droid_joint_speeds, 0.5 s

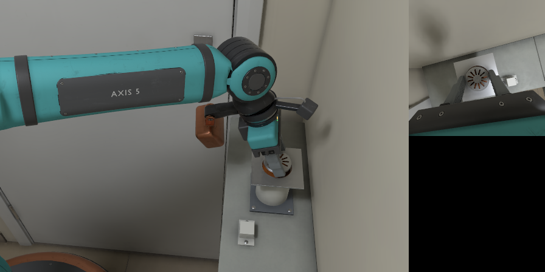R joints 11 -7 107 -12 62 -148, 632 -156 121, 29 -24 -93, -64 -77 0, 53. Camera 240 -509 739, 36 57 -74, 85 -53 0

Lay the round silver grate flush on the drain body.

[0.00, 0.01, 0.03, 0.00, -0.03, 0.01, 0.56]
